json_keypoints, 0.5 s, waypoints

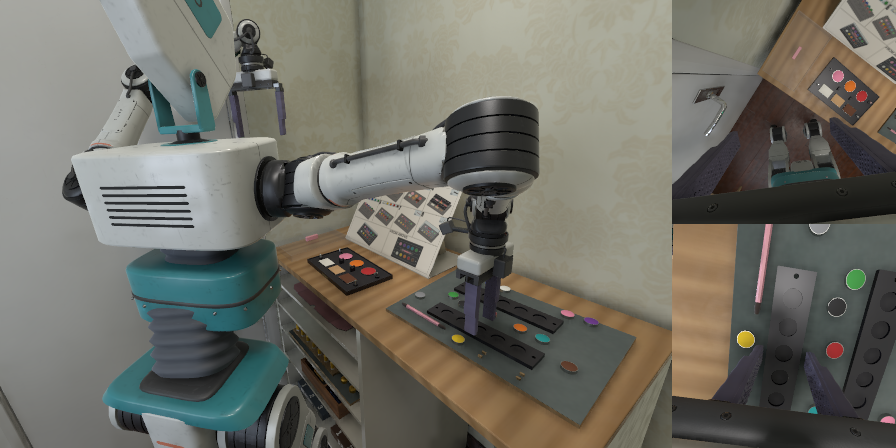R 154 -558 41, 0 -1 -100, 78 -62 0, 59. L 439 37 436, 0 0 -100, 0 -100 0, 128. Base. Camera -470 -430 480, 91 26 -33, 25 -97 -7
{"right": {"points": [153.9, -556.9, 160.7, 123.0, -532.9, 40.5, 184.8, -582.2, 40.8]}, "left": {"points": [439.3, 37.2, 555.6, 439.2, -36.7, 435.6, 439.1, 111.3, 435.6]}, "base": [0.0, 0.0, 0.000]}

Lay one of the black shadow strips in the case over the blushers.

{"right": {"points": [153.9, -556.5, 144.1, 129.7, -537.9, 24.0, 178.2, -576.7, 24.3]}, "left": {"points": [439.6, 37.0, 555.5, 439.4, -37.0, 435.5, 439.2, 111.0, 435.5]}}
